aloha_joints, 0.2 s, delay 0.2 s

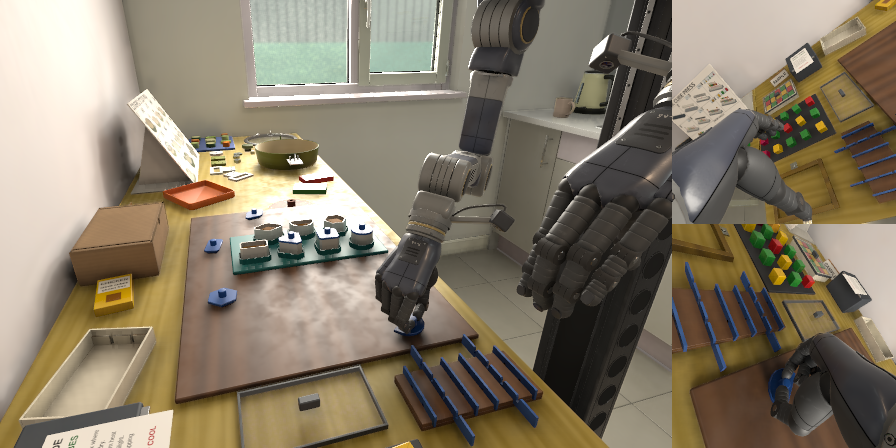R joints -15 12 -25 90 -2 -64 11, 437 56 878, 0 0 -100, 86 50 0, 3, tips 17 33 107, 18 58 108, 6 44 74, -10 40 66, -22 39 59. L joints 71 48 -61 123 43 -98 21, 432 287 1098, 0 0 -100, -100 0 0, 96, tips 15 12 123, 21 -106 124, 4 -106 125, -13 -107 122, -28 -104 102. Torso joints 687. Base. Camera 745 477 1278, -36 -84 -41, -92 40 -1
[1.238, 0.837, -1.060, 2.140, 0.758, -1.710, 0.370, 1.00, 0.015, 0.012, 0.123, 0.021, -0.106, 0.124, 0.004, -0.106, 0.125, -0.013, -0.107, 0.122, -0.028, -0.104, 0.102, -0.260, 0.212, -0.443, 1.567, -0.030, -1.126, 0.200, 0.03, 0.017, 0.033, 0.107, 0.018, 0.058, 0.108, 0.006, 0.044, 0.074, -0.010, 0.040, 0.066, -0.022, 0.039, 0.059, 0.687, 0.000, 0.000, 0.000]

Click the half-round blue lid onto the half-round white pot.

[1.237, 0.837, -1.060, 2.141, 0.758, -1.711, 0.371, 1.00, 0.015, 0.012, 0.123, 0.021, -0.106, 0.124, 0.004, -0.106, 0.125, -0.013, -0.107, 0.122, -0.028, -0.104, 0.102, -0.199, 0.185, -0.398, 1.711, -0.032, -1.248, 0.168, 0.00, 0.018, 0.037, 0.104, 0.019, 0.053, 0.105, 0.006, 0.044, 0.069, -0.010, 0.040, 0.061, -0.020, 0.040, 0.055, 0.687, 0.000, 0.000, 0.000]
